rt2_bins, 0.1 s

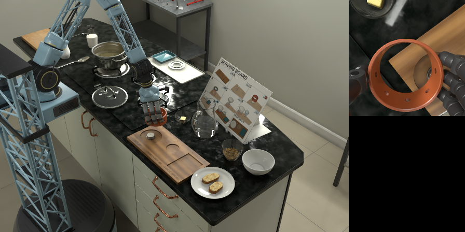R 459 -364 101, 15 -15 -98, -71 -71 0, 107, tips 0 -67 176, 30 55 178, 0 63 178, -30 57 178. Base. Camera -680 -1660 1367, 56 57 -60, 71 -70 0

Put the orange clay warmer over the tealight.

0 113 120 123 128 129 122 101 128 128 128 128 128 128 128 128 128 128 128 128 128 128 128
